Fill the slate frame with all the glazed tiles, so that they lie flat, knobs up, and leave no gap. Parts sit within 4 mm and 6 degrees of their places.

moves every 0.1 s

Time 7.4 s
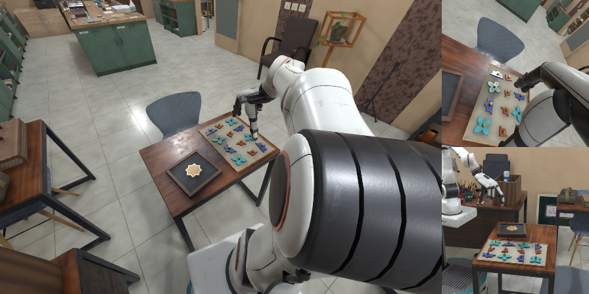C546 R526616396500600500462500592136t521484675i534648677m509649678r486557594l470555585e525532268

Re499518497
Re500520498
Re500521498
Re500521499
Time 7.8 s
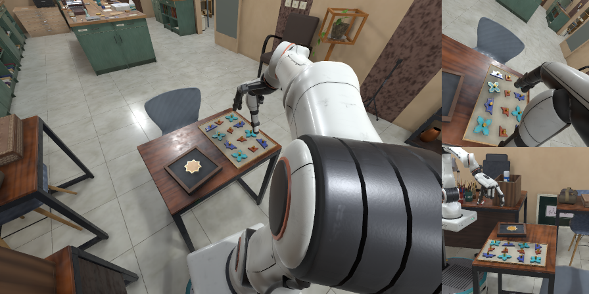C546 R526608396500600500462500592136t521484675i534648677m509649678r486557594l470555585e525532266

Re500521499
R501499500e500521500
Re500521500
Re500521500
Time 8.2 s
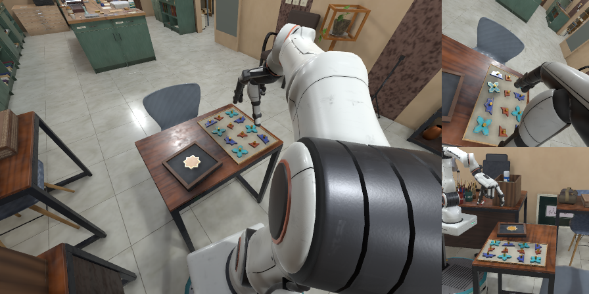C546 R526598396500600500462500592136t521484675i534648677m509649678r486557594l470555585e525532266

Re500521501
Re500520501
R500500500e500520502
Re500520502
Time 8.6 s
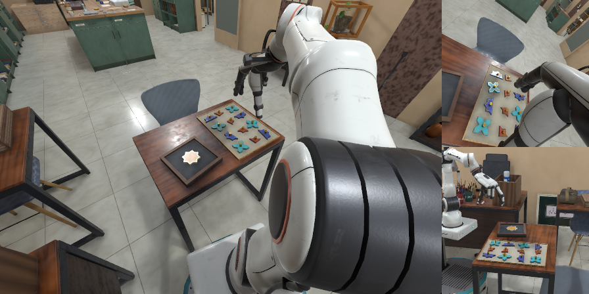C546 R526589396500600500462500592136t521484675i534648677m509649678r486557594l470555585e525532266

Re501519503
Re501517502
Re500514502
Re500511502
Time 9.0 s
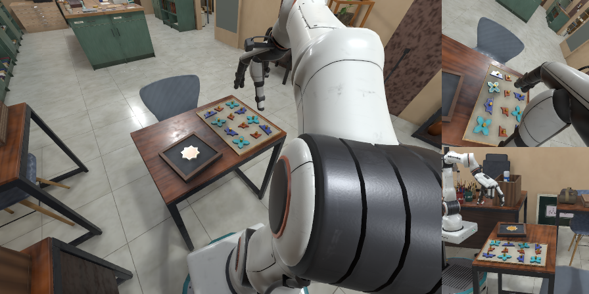C546 R526582396500600500462500592136t521484675i534648677m509649678r486557594l470555585e525532267

R500501500
Re500506501
hold
hold
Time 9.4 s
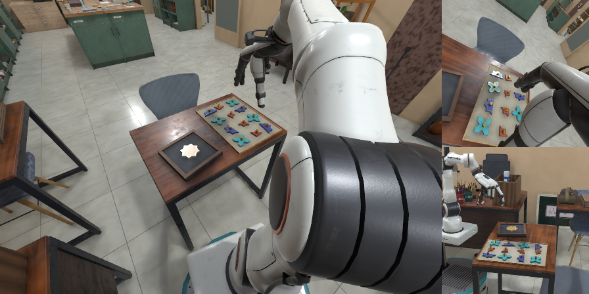C546 R526579396500600500462500592136t521484675i534648677m509649678r486557594l470555585e525532268

hold
R500500499
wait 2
R504505509500502500500t500503501i500496501m500497500
R508510519500505500500t500509502i500491501m500491500
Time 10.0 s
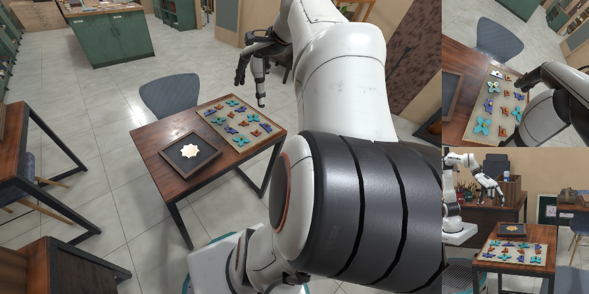C546 R526580398500600500463500593136t521485675i534646678m509649678r486557594l470555585e525532269

R511516529500506500500t500511501i500489500m500488500
R514520536500505500500t500511500i500493499m500488500
R517526542500505500500t500510500i500492499m500488500
R518528545501506500500t500511500i500489500m500488500
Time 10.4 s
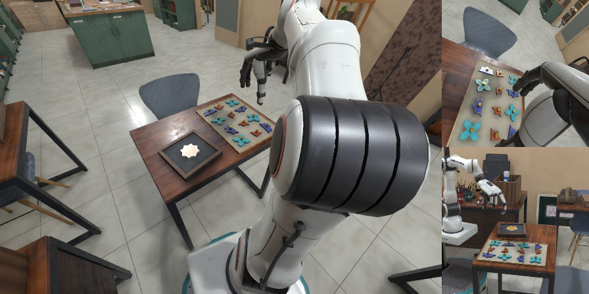C546 R532589413500600499471501596114t522499677i534634678m509634678r486557594l470555585e528532282

R518530544502506500500t500513500i500488500m500488500
R517531542502506499500t500511500i500488500m500488500
R516534541502506499500t500511500i500488500m500488500
R516537540502506500500t500510500i500488500m500488500
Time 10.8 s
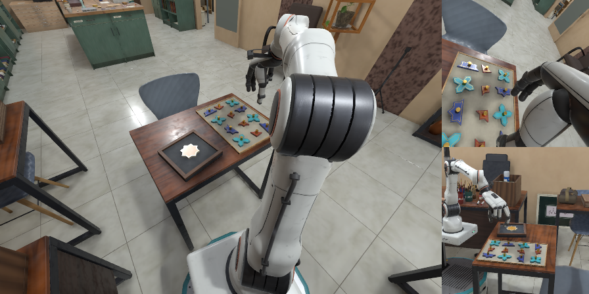C546 R539602431500600498479501598084t522513677i534618678m509618678r486557594l470555585e531536300

R515540536502506500500t500510500i500488500m500488500
R513543532502506499500t500509500i500488500m500488500
R510544525502506499500t500509500i500488500m500488500
R507543517502505500500t500510500i500488500m500488500
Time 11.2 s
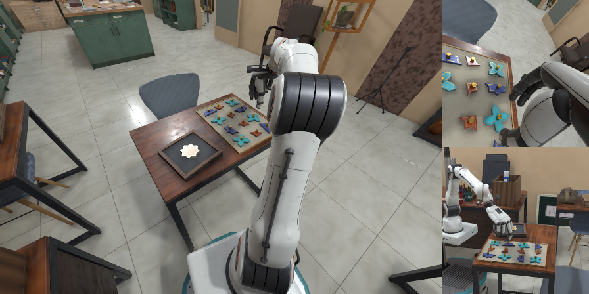C546 R544621445500600498487502599056t522525677i534602678m509603678r486557594l470555585e534541314

R505537510502505500500t500510500i500487500m500488500
R502529504502505499500t500510500i500488500m500489500
R500517500t500511500i500494500m500495500
R500509498t500511500i500497500m500496500
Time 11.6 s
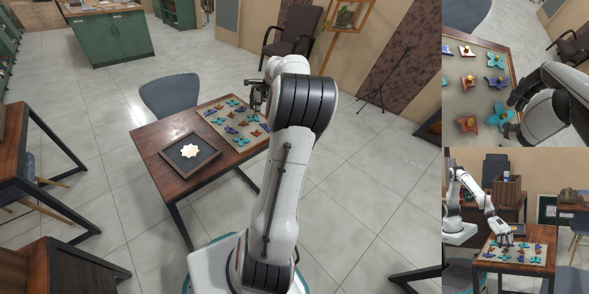C546 R545634448500600499493501600030t522537677i534588678m509589678r486557594l470555585e535544318

Rt500504499i500497499m500497499r500500499l500501499
R500500499t501513496i499491498m500491497r500501497l501501497
Rt500503500i500499500m500499500r500501500l501500500
Rt500510498i499497499m500497499r500500499l501500499
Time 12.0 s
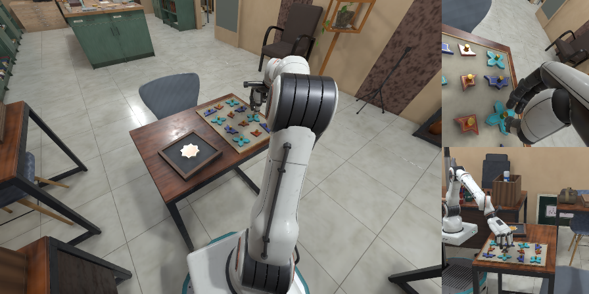C546 R546635448500600500493500600012t522549675i533582677m509583676r486557592l470556583e535543318

Rt499495502i500505501m500504502r500500502l500500501
Rt499497501
R500498498
hold
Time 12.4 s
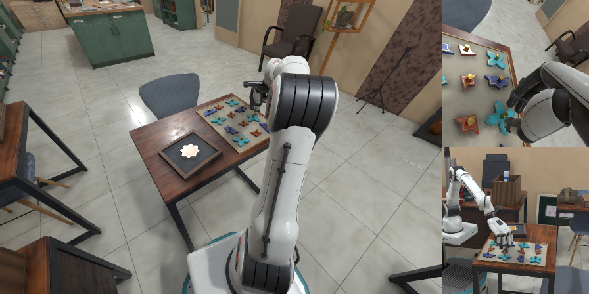C546 R545635448500600500493500600019t521546676i533587678m509587678r486557594l470556584e535543317

hold
R500498499
hold
hold
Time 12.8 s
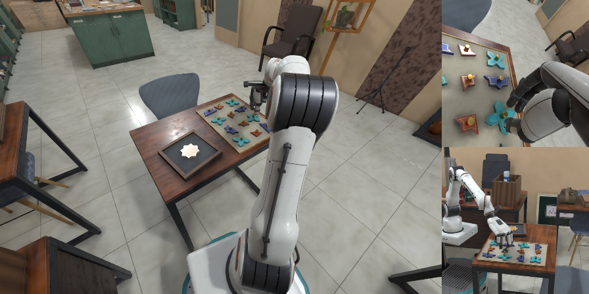C546 R546634448500600500493500600020t521546677i533587678m509587678r486557594l470556584e535543317

R498510499
R497519500
R498520500
R500513499
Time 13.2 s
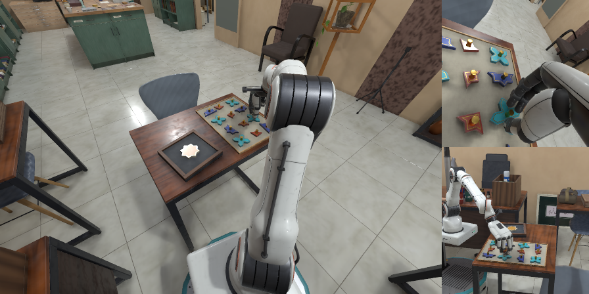C546 R545641448500600500493500600020t521546677i533587678m509587678r486557594l470556584e535544319

R500507499
hold
hold
Rt500503500i500497500m500497500
Rt500505500i500495500m500495500
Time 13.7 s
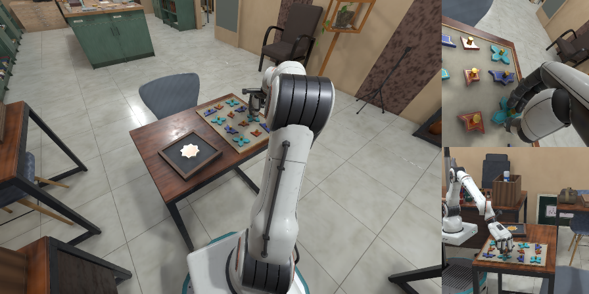C546 R545643449500600500493500600017t521547677i533586678m509585678r486557594l470556584e535545320

Rt500505500m500494500
Rt500505500i500495500m500494500
Rt500504500i500495500m500494500
Rt500504500i500495500m500494499
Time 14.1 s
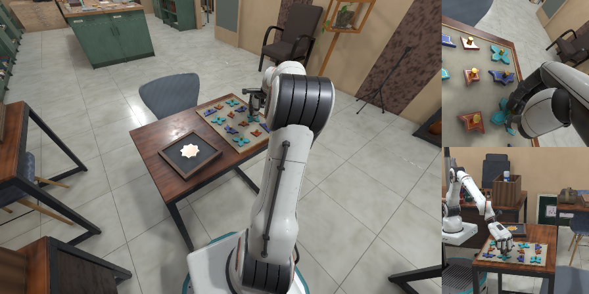C546 R545643449500600500493500600005t521553677i533580678m509579679r486557594l470556584e535545320

Rt500502500i500494500m500499499
Rt500502499i500499499m500498499
R500497498t500503499r500500498l501500498
R500489498i500501499r500500497l501500497
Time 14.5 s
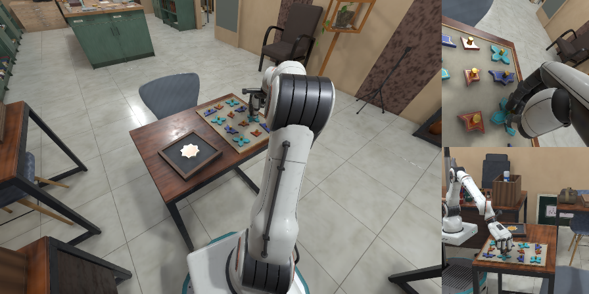C546 R545642448500600500493500600004t521553677i534578678m509578678r486557593l470556583e535544319

R498478497r500500496
R490469490i500499500l500500498
R480467480
R471475470500501500500
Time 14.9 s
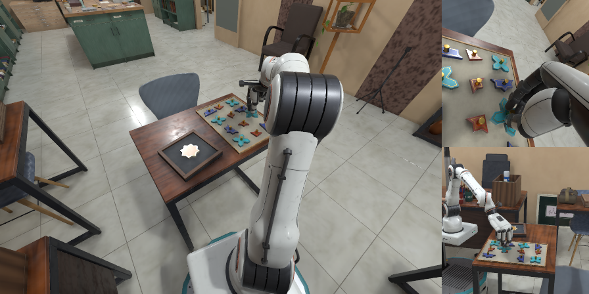C546 R539630443500600501494499600004t522553677i534579678m509578679r486557590l470556581e533541312

R464484463500501500500
R460491460500500500500
R460495460
R460499460
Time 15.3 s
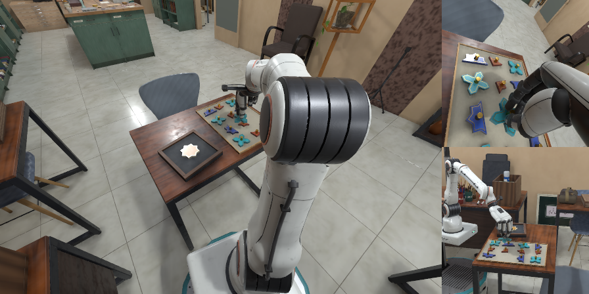C546 R523627426500600502495498600004t522553677i534578678m509578679r486557590l470556581e527534295

R460500460
R459500459499500500500
R460499459
R460499459500500501500
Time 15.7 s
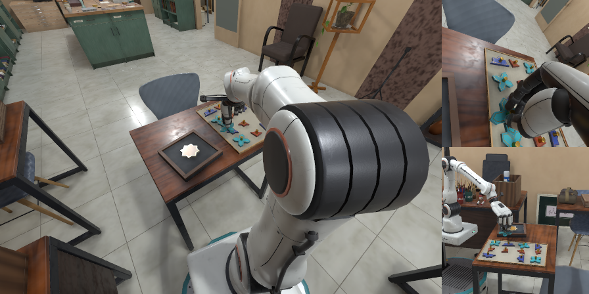C546 R506627409501600503495497600004t522553677i534578678m509578679r486557590l470556581e526532279

R460500460
R460501460
R460502460
R463504463
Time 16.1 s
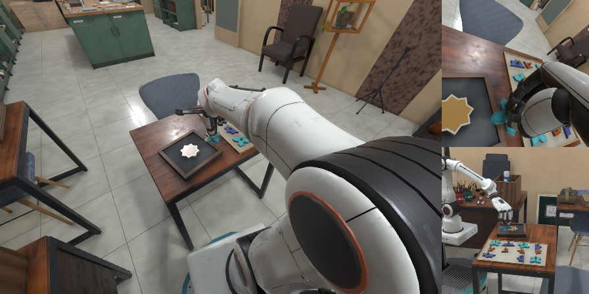C546 R489627391500600504495496600004t522553677i534578678m509578679r486557590l470556581e530532265

R467507467499500500500
R478514478
R489519489
R496516497
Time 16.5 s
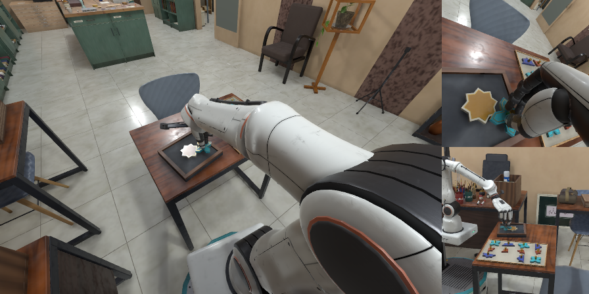C546 R481634383501600503495497600004t522553677i534578678m509578679r486557590l470556581e532533263

R499507500
R501502500
hold
hold
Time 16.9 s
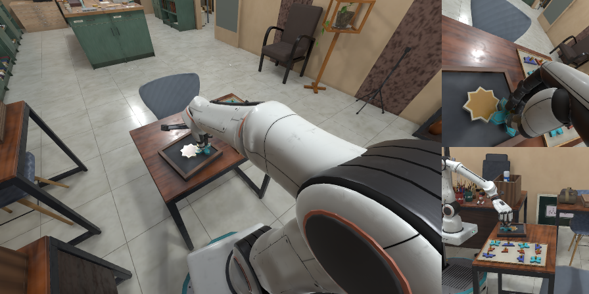C546 R481635383500600503495497600004t522553677i534578678m509578679r486557590l470556581e532533264

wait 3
R500500500
hold
hold
R501499500
hold
R501500500
R502503500501497501500
R503505499501495501500
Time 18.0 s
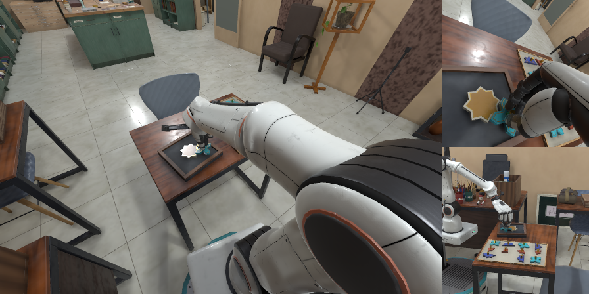C546 R481636383500600503493497600004t522553677i534578678m509578679r486557590l470556581e532533264

R502504499
R501503500
R500505500
R500506500
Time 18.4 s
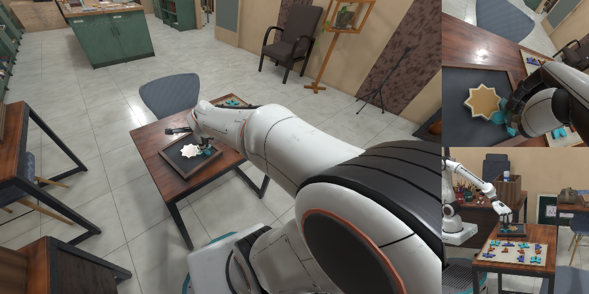C546 R481638383499600504491496600004t522553677i534578678m509578679r486557590l470556581e531533264

R500505500
R501503500
hold
hold
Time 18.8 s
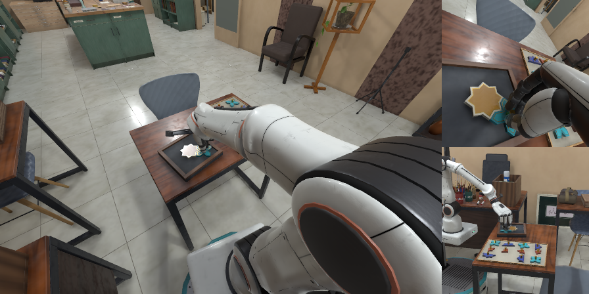C546 R481640383499600504491496600004t522553677i534579679m509578679r486557590l470556581e531532265

hold
Rt500501500m500499500
Rt500501500i500500501m500499500
Rt500499500i500501500m500501500
Rt500498500i500502500m500502500
Rt500497500i500503500m500503500
Rt500497500i500504500m500504500
Rt500494500i500507500m500508500r500500502l500500501
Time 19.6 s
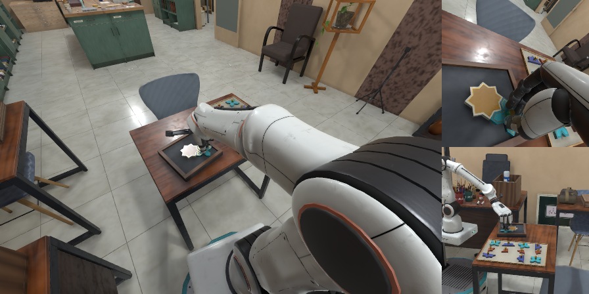C546 R481640383499600504491496600011t521550677i534582678m509582679r486557590l470556581e531532265

Rr500500503l500500502
Rt500497500m500504499l500500503
Rr500500502
hold
Rr500500501l501500501
R500496500
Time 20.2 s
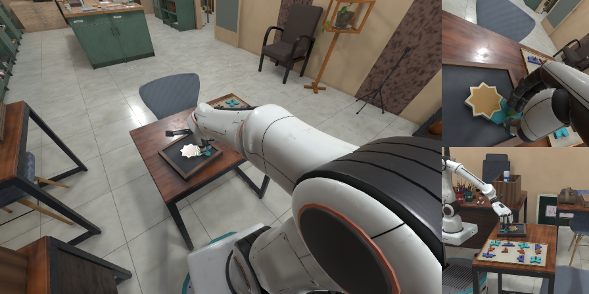C546 R481640383499600504491496600020t521546677i534587678m509587678r486557593l469556584e531532265

R500488500
R506482502500498500500
R517480507500496500500
R528482513499495500500
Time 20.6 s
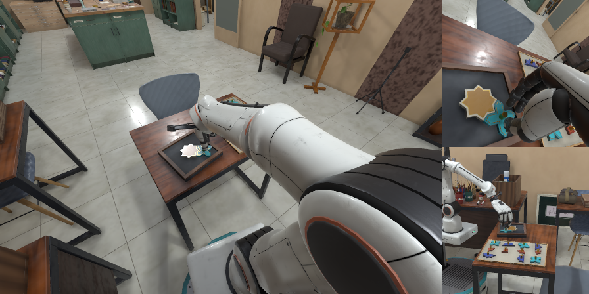C546 R484633385499600504488496599020t521546677i534587678m509587678r486557594l470556585e532533262

R536488517499494500500
R541495519499494500500
R544497520499494499500
R543499520499494499500
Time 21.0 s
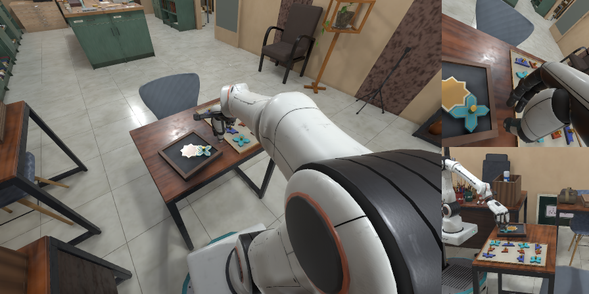C546 R501630393499600502479498598020t521546677i534587678m509587678r486557594l470556585e528532264

R543501520500494499500
R542503519500494499500
R539506518500494499500
R532509515500494499500
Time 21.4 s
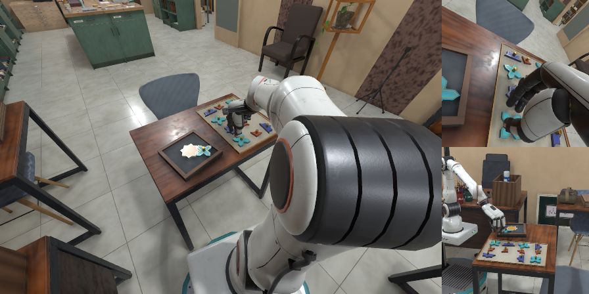C546 R519631401499600501470499595020t521546677i534587678m509587678r486557594l470556585e526532275

R522513510500495499500
R513512505500497499500
R505508501
R501503500
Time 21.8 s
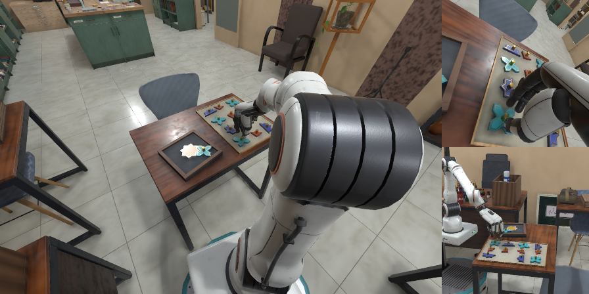C546 R525636404499600500465500594020t521546677i534587678m509587678r486557594l470556585e527532281

R500501499
hold
hold
hold
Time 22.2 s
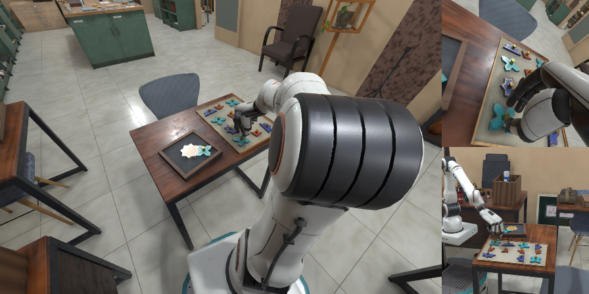C546 R525636404500600500465500594020t521546677i534587678m509587678r486557594l470556585e527532281

R500506499
R501513499
R501516499
R501512500
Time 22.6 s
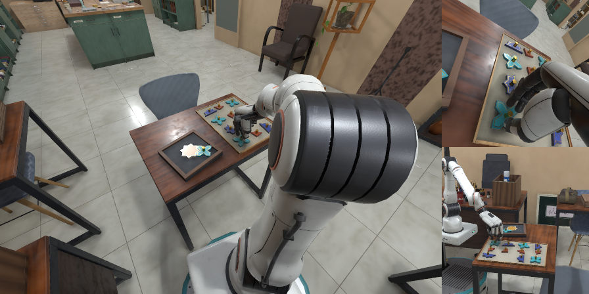C546 R525641404500600500465500594020t521546677i534587678m509587678r486557594l470556585e528532283

R500507500
hold
R500499499
Rt500504500i500496500m500498500
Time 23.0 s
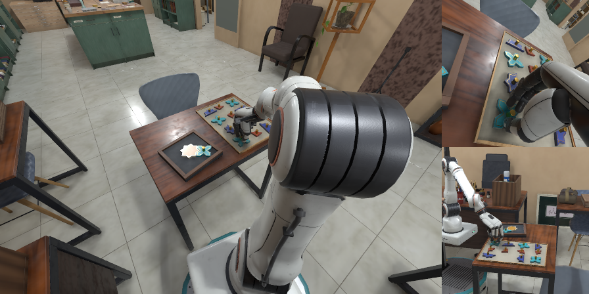C546 R525643404500600500465500594020t521546677i534587678m509587678r486557594l470556585e528532284

Rt500506500i500494500m500495500
Rt500506500i500494500
Rt500506500i500494500m500495500
Rt500505500i500494500m500495500
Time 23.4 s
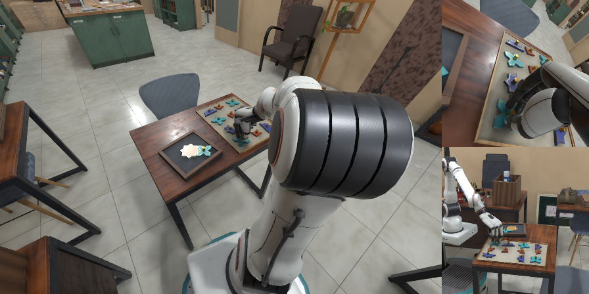C546 R525643404500600500465500594008t522552677i534581678m509582678r486557594l470556585e528532284

Rt500505500i500494500m500495500
Rt500500499m500495500
Rt500504498m500499499r500500499l500500499
R500499499i499498499r500500497l500500498
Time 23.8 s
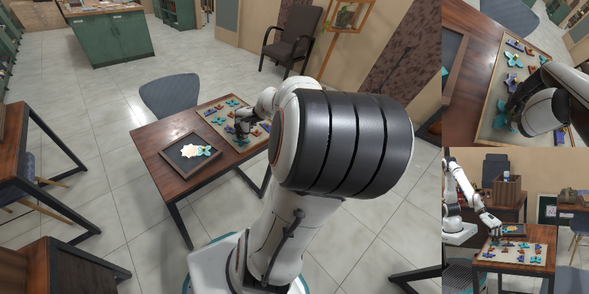C546 R525643404500600500465500594003t521553677i534576679m509578678r486557593l470556584e528532284

R500490499t500505499m500501499l500500497
R499480499500502500500i499499499r500501497
R491472494500505500500
R480470488500508500500r500501498l501501499
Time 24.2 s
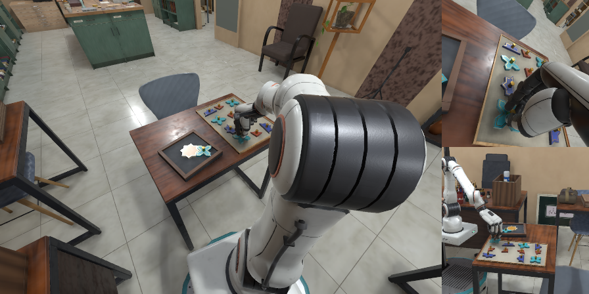C546 R524636403500600500469500595003t521554677i534578679m509580678r486558590l470556582e527532279

R469474481501510500500
R462483477500509500500
R459490474500509500500
R460495475500509500500
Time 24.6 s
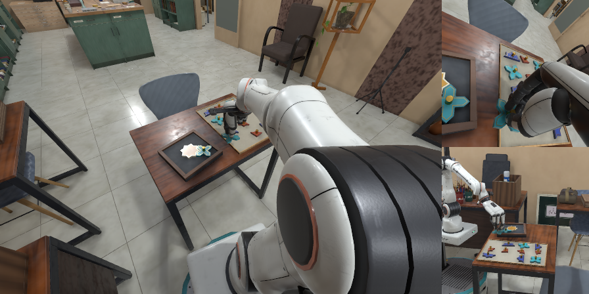C546 R509628394500600501483499598003t521554677i534578679m509580678r486558589l470557581e527532263

R460498476500509500500
R460499476499508500500
R460499476500508501500
R458500475500509501500
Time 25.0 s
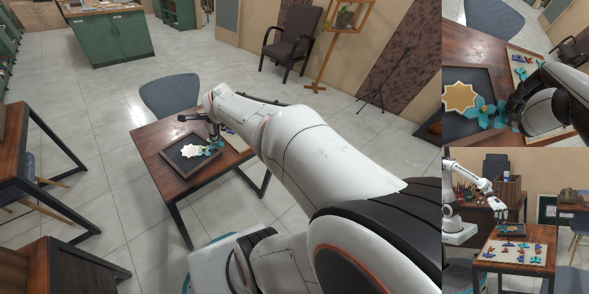C546 R491627383500600502496498600003t521554677i534578679m509580678r486558589l470557581e533534257

R457500474499510501500
R457502474499510501500
R459505475499509500500
R462509477499509500500
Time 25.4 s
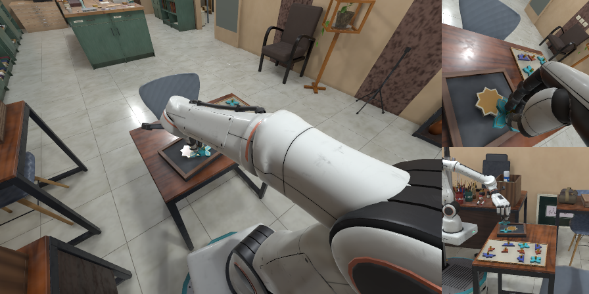C546 R473628372501600504510496599003t521554677i534578679m509580678r486558589l470557581e538534261

R471514483499508501500
R485519492498507501500
R496518497498505501500
R500510499499503501500
